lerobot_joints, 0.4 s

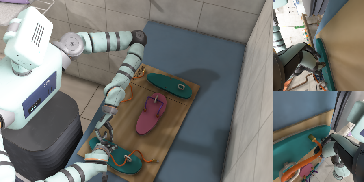R joints 104 53 -100 109 -44 38 8, 448 24 848, 35 78 -53, -91 15 -38, 0, tips 10 33 105, 15 39 104, 5 37 59. L joints 73 69 -77 137 53 -25 -31, 409 36 836, 65 -41 -64, 53 84 0, 9, tips 13 -24 104, 13 -55 105, 5 -36 63. Torso joints 152. Base. Camera 768 -414 1874, -29 56 -78, 87 49 3
{"right_j1.pos": 104.4, "right_j2.pos": 53.4, "right_j3.pos": -100.0, "right_j4.pos": 109.0, "right_j5.pos": -44.2, "right_j6.pos": 37.7, "right_j7.pos": 7.6, "right_grip.pos": 0, "right_thumb_x.pos": 9.6, "right_thumb_y.pos": 33.5, "right_thumb_z.pos": 104.5, "right_index_x.pos": 14.7, "right_index_y.pos": 39.0, "right_index_z.pos": 104.2, "right_middle_x.pos": 5.1, "right_middle_y.pos": 36.8, "right_middle_z.pos": 58.8, "left_j1.pos": 72.9, "left_j2.pos": 68.6, "left_j3.pos": -77.1, "left_j4.pos": 136.7, "left_j5.pos": 53.1, "left_j6.pos": -24.8, "left_j7.pos": -31.1, "left_grip.pos": 11, "left_thumb_x.pos": 13.1, "left_thumb_y.pos": -23.7, "left_thumb_z.pos": 104.3, "left_index_x.pos": 12.6, "left_index_y.pos": -54.5, "left_index_z.pos": 105.4, "left_middle_x.pos": 5.1, "left_middle_y.pos": -36.3, "left_middle_z.pos": 62.5, "t1.pos": 152.4, "forward.pos": 0.0, "left.pos": 0.0, "turn_left.pos": 0.0}

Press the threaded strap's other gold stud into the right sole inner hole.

{"right_j1.pos": 104.3, "right_j2.pos": 53.5, "right_j3.pos": -99.9, "right_j4.pos": 109.0, "right_j5.pos": -44.1, "right_j6.pos": 37.7, "right_j7.pos": 7.6, "right_grip.pos": 0, "right_thumb_x.pos": 14.3, "right_thumb_y.pos": 51.3, "right_thumb_z.pos": 98.3, "right_index_x.pos": 17.6, "right_index_y.pos": 25.1, "right_index_z.pos": 97.6, "right_middle_x.pos": 5.2, "right_middle_y.pos": 36.8, "right_middle_z.pos": 58.1, "left_j1.pos": 73.0, "left_j2.pos": 68.6, "left_j3.pos": -77.1, "left_j4.pos": 136.6, "left_j5.pos": 53.1, "left_j6.pos": -24.8, "left_j7.pos": -31.1, "left_grip.pos": 12, "left_thumb_x.pos": 12.9, "left_thumb_y.pos": -23.7, "left_thumb_z.pos": 104.3, "left_index_x.pos": 12.6, "left_index_y.pos": -55.3, "left_index_z.pos": 105.9, "left_middle_x.pos": 5.2, "left_middle_y.pos": -36.1, "left_middle_z.pos": 62.1, "t1.pos": 152.3, "forward.pos": 0.0, "left.pos": 0.0, "turn_left.pos": 0.0}
